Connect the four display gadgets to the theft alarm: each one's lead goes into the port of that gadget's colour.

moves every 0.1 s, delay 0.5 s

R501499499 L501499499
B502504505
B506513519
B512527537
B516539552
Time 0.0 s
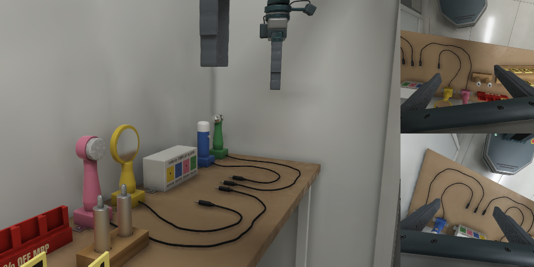C511 R551513502500600500481500402128e618395516 L506498406500600500481500402128e504430321

B520547562
B521550567
B520547565
B516540555
B511529540
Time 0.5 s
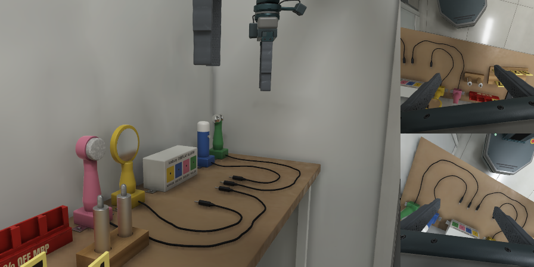C511 R539513491500600499488499401128e608395510 L501498393500600499488499401128e504430310

B506516522
hold
hold
hold
hold
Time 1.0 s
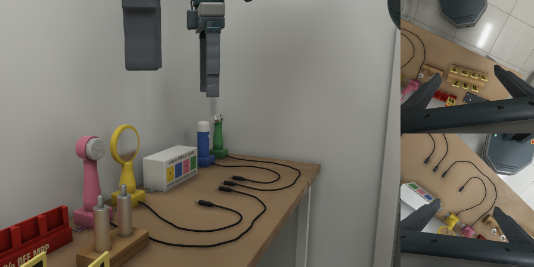C511 R502513443501600500509500400128e566395480 L486498339501600501509501400128e509430261

hold
hold
L502499497
hold
hold
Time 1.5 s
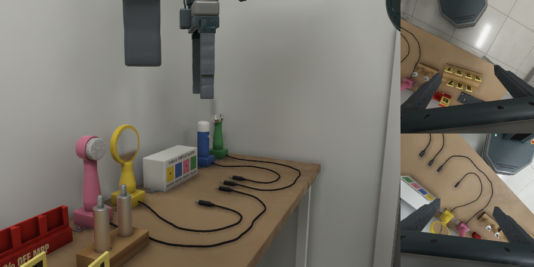C511 R500513440500600499512499401128e560395474 L487498336500600500512500401128e511430253

hold
hold
hold
R505504509500504502500e506513516
R508510522501507503500e516527533
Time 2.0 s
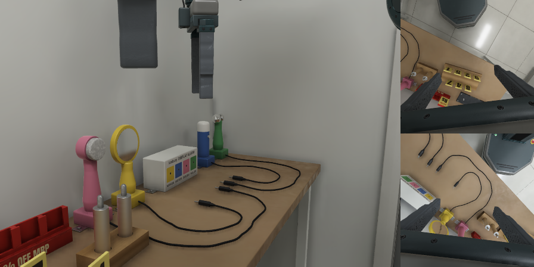C511 R500513439500600500512500401128e560395473 L487498334500600500512500401128e511430253

R512518538501511505500e527537544
R515525548501513506500
R517529553501515507500
R517532553502515507500
R517534552502516506500e524514515
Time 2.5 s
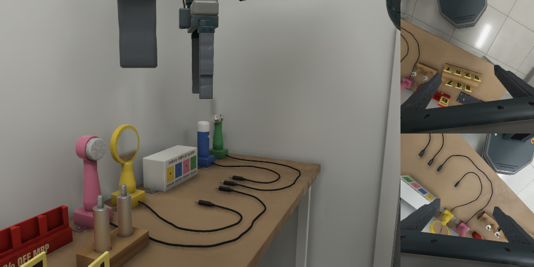C511 R500513440500600500510500401128e560395474 L486498334500600500512500401128e511430253

R517536552503515506500e518511511
R516538552502516506500e514511510
R516541551502515507500
R516544548502515507500
R515546545502515507500
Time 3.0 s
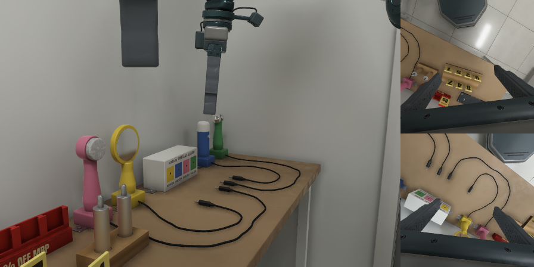C511 R506524459491600501492501400128e573408489 L487498335500600500512500401128e511430253

R513546540502515506500
R512544534502515506500
R509539527502513505500
R507532520502512505500
R504520512
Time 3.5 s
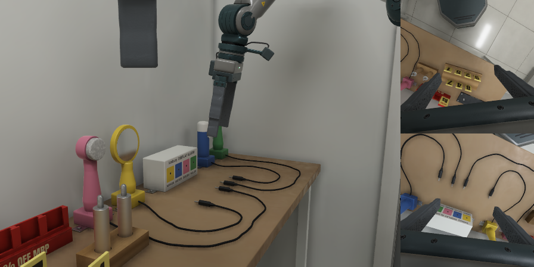C511 R511540479484598506472501404128e580413493 L487498335500600500512500401128e511430253

hold
R502502502501502501500
hold
hold
R501499499
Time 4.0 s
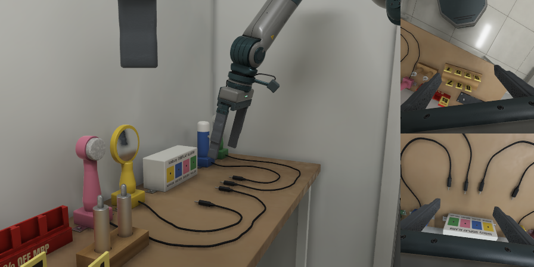C511 R515556491478597511454500411128e582424500 L486498335500600500512500401128e511430253

R502500499500500500460
R504504498500499500460
R508508497500499500460
R511514496500498500460
R512517496500498500460
R511517496500498500479
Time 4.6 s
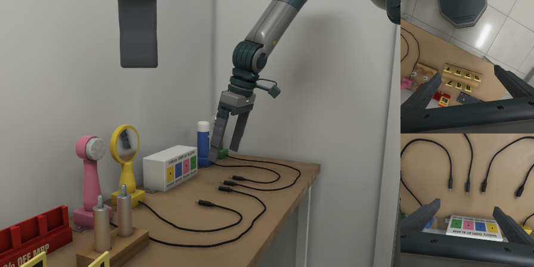C511 R515558492477597512452500412128e583427501 L487498335500600500512500401128e511430253

R509513496
R506508497
hold
hold
hold
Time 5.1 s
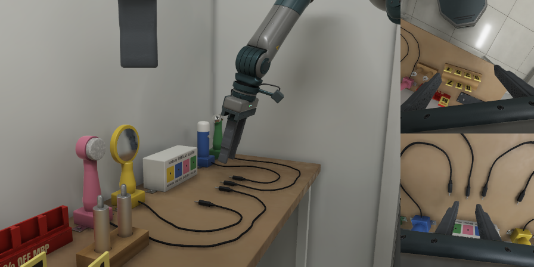C511 R518561491477597512453500412040e583430502 L487498335500600500512500401128e511430253

hold
hold
hold
R502498499
R503498499
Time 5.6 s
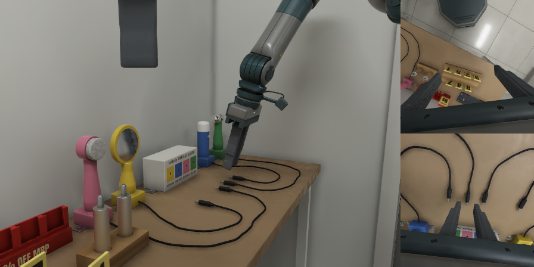C511 R520565491477597512454500411030e583433503 L487498335500600500512500401128e511430253

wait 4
R501511499500499500500
R501523499
R501532499500498500500
R501532500
R501525499
R501516499
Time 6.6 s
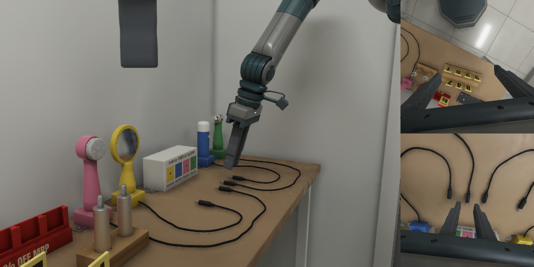C511 R520565491477597512454500411030e583432503 L487498335500600500512500401128e511430253

hold
hold
hold
hold
R501499500501500500470
